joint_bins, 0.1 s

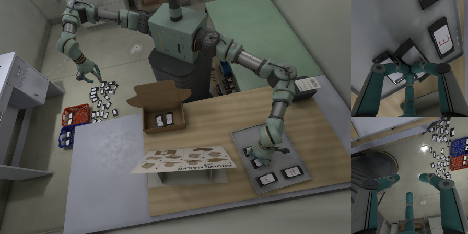R joints 127 52 -117 102 -103 109 -77, 465 -313 1059, 0 0 -100, -6 -100 0, 50, tips 0 -33 147, 28 16 147, -29 16 147. L joints 76 87 -79 82 -126 94 16, 395 668 892, 12 14 -98, 66 73 19, 3, tips 0 12 133, 8 -5 134, -6 -4 134. Torso joints 326. Base. Camera 698 496 1785, -30 -32 -90, -52 84 -13

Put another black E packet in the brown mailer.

128 128 128 128 128 128 128 90 128 128 128 128 128 128 128 128 128 131 134 134 149 126 148 111 0 128 128 128 126 129 128 129 129 128 128 128 128 128
